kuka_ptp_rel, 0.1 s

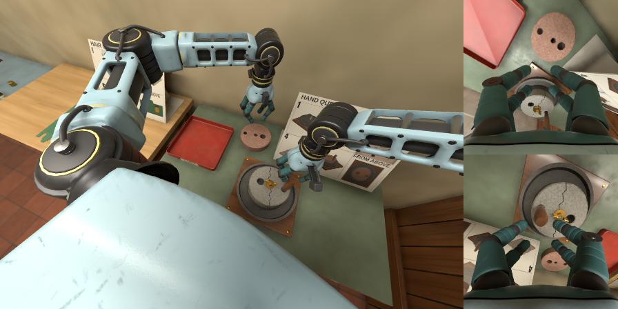R joints 116 11 -118 108 -71 62 139, 373 8 200, 0 0 -100, -59 81 0, 37, tips 19 -27 131, 19 26 131, -19 26 131, -19 -26 130. L joints 91 51 -92 100 -89 89 13, 488 219 227, 0 0 -100, 80 -60 0, 28, tips 19 22 131, 19 -22 131, -19 -22 131, -19 22 131. Torso joints 742. Base. Head 37 60. Camera 108 42 646, 40 30 -86, 60 -80 0

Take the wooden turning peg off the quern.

R: PTP_REL {A1 -0.68, A2 -0.44, A3 -0.58, A4 -0.30, A5 -0.70, A6 -0.65, A7 0.28}
R: GRIP(36.4)
R: SET_thumb({thumb_x 0.0, thumb_y 1.1, thumb_z -0.4})
R: SET_index({index_x 0.0, index_y -1.5, index_z -0.4})
R: SET_middle({middle_x 0.0, middle_y -1.5, middle_z -0.4})
R: SET_ring({ring_x 0.0, ring_y 1.5, ring_z -0.4})
L: GRIP(28.1)
